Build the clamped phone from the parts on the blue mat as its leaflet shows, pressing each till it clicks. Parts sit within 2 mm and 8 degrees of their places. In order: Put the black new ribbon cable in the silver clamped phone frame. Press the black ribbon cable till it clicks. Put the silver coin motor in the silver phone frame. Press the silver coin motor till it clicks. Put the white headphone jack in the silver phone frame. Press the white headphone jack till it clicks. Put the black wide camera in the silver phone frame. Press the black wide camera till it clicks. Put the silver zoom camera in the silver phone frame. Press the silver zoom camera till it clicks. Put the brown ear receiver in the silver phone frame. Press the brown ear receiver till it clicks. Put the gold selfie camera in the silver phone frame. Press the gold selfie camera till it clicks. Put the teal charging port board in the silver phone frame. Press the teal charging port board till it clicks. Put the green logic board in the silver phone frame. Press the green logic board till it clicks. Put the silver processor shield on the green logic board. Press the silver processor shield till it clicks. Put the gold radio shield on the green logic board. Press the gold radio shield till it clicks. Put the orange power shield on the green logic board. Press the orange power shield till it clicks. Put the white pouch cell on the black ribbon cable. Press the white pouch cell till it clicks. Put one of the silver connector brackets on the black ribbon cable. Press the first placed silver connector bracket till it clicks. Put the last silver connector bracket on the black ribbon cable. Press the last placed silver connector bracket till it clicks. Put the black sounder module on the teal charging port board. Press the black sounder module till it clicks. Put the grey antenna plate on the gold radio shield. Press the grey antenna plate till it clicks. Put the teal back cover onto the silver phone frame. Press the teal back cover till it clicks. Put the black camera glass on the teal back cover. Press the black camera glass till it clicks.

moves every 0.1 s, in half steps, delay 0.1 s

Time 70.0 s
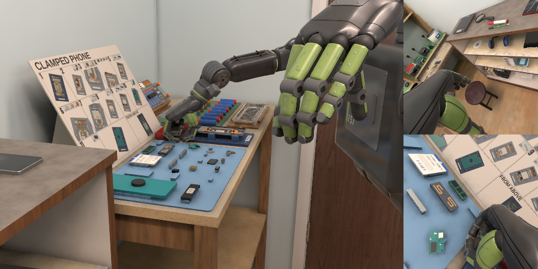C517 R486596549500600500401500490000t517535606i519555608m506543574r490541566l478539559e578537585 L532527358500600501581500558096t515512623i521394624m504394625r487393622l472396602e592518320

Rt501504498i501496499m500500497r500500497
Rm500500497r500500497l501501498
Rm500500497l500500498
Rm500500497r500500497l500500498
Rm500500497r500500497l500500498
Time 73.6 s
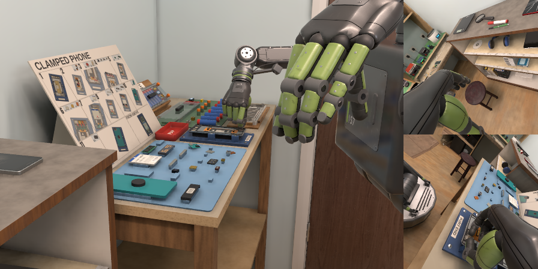C517 R532588562500600500469500405000t518535606i519555608m506544565r490541558l478541552e609538584 L533527358500600501581500558096t515512623i521394624m504394625r487393622l472396602e592518320

R499506498
R500504500
R498504501
hold
hold
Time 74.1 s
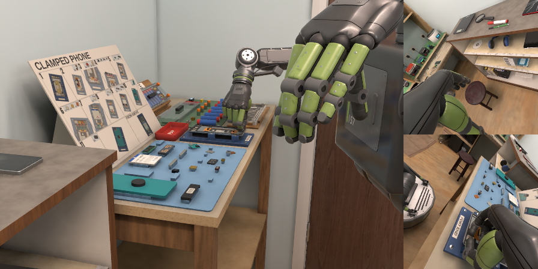C517 R532590561500600500467500406000t518535606i519555608m506544565r490541558l478541552e610538584 L533527358500600501581500558096t515512623i521394624m504394625r487393622l472396602e592518320

Rt501503499i500497498m500500499r500501499
Rt500501500i500499500r500501500
Rt500499500i500501500m500500501r500499500
Rt500498500i500502500m500500501r500499500
hold
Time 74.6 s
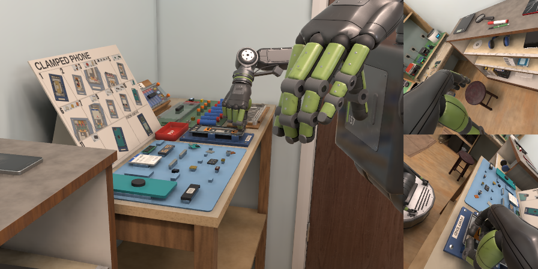C517 R532590561500600500467500406000t518535606i519555608m506544565r490541558l478541552e610538584 L533527358500600501581500558096t515512623i521394624m504394625r487393622l472396602e592518320

Rt500501500
hold
R499496498i500502501
R497494499
R496494500i500503500m500499502r500500502l500500502
R496494502m500499505r500499504l500499504
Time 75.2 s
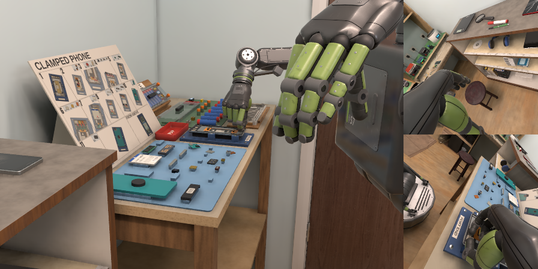C517 R532590562500600500467500406001t518535606i519557608m506544566r490541558l478541552e610538584 L533527358500600501581500558096t515512623i521394624m504394625r487393622l472396602e592518320

R496496502i499501499m500500506l500499503
Ri499500500m500500505r500498503
Rm500500504r500500502l500500502
Rm500500502r500500502l500500503
Rt500504501i501495500m500500502r500501504l501499504
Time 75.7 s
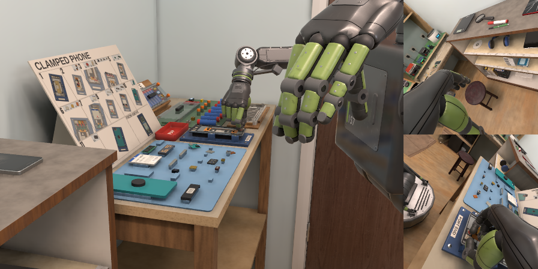C517 R531589562500600500467500406001t518535606i518559608m506543573r490539562l478540556e609538584 L533527358500600501581500558096t515512623i521394624m504394625r487393622l472396602e592518320

hold
Ri501495500
Ri500495500
Rt499503500
Rt499504499
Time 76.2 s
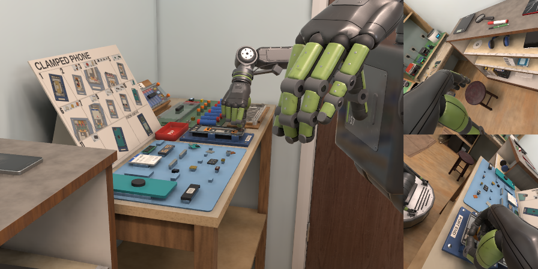C517 R531589562500600500467500406000t518539607i519553608m506543575r490540566l479539560e609538584 L533527358500600501581500558096t515512623i521394624m504394625r487393622l472396602e592518320

Rt500501499i501498499
R499500498t501502498i501496498m500500498r500500498l500501498
R499504498m500500497r500500497l500500497
R500510500i500497498m500500497r500500497
R498512501m500500497r500500497l500500497
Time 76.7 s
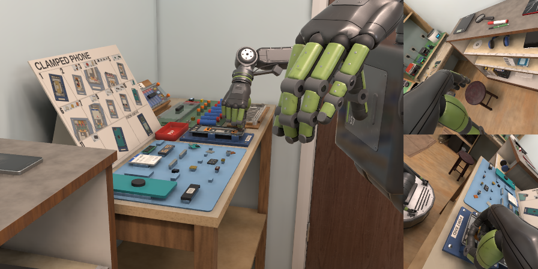C517 R531590562500600500467500406000t518540606i520551608m507543572r490540564l479539558e609538584 L533527358500600501581500558096t515512623i521394624m504394625r487393622l472396602e592518320

R498516501t501505497i501495497m500500497r500501498
R498520501t501508496i501493496m500500497r500500497l501501498
Rm500500497r500500497l501501498
Rm500500497r500500497l501501498
R500508500i498495499m500500497r500501497l500501498
